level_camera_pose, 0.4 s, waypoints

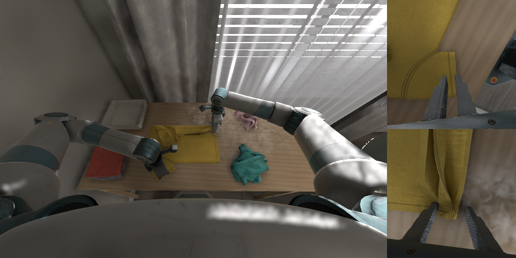R 127 696 458, 1 100 0, 0 0 100, 59. L -152 663 173, 0 100 0, 55 0 -83, 16. Base. Head 0 57. Camera 1471, 0 84 54, 100 0 0
R532674364501600500500500600059 L462666293500600500555500417016 B500500500 E500500

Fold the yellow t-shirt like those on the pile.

R532674369501600500500500600058
